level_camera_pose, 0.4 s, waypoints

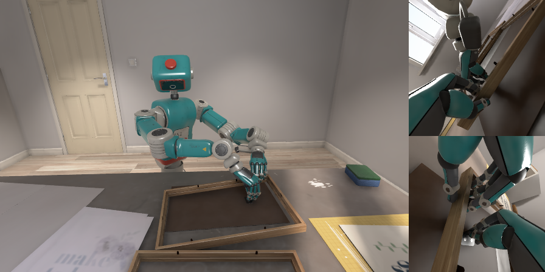R 125 370 521, 2 100 -8, 89 -6 -45, 0, tips 7 32 81, 11 33 82, 2 37 83, -8 29 81, -18 31 72. L 144 346 569, -8 93 -37, 19 38 91, 7, tips 11 -21 82, 13 -39 84, 3 -37 82, -8 -34 81, -18 -32 72. Camera 385, -1 32 95, 100 3 0
R531593380502600492589494455000t500500500i500500500m500500500r500500500l500500500 L536587392492593463519538591007t500500500i500500500m500500500r500500500l500500500

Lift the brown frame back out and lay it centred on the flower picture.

R527593381500600499572499430000t507522488i502491496m501492497 L536586392492593463520538590000t499475488i500518492m499505498r500505498
